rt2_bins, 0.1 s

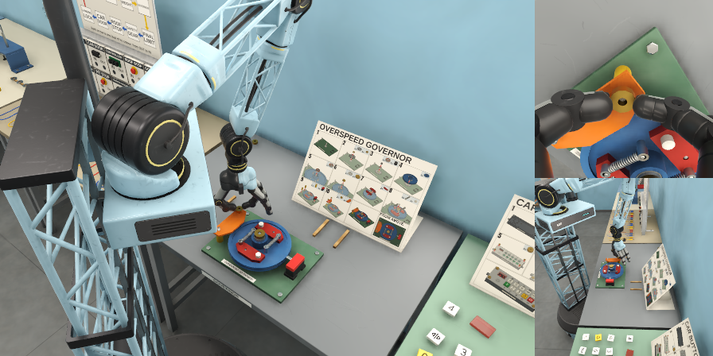R 284 326 81, 0 0 -100, 100 -1 0, 18, tips 0 -23 158, 30 95 176, 0 18 160, -30 94 176. Base. Camera 132 -741 1151, 17 73 -66, 97 -22 0

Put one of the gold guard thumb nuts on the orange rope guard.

0 128 128 128 128 128 128 219 128 128 128 128 128 128 128 129 128 128 129 128 128 128 128
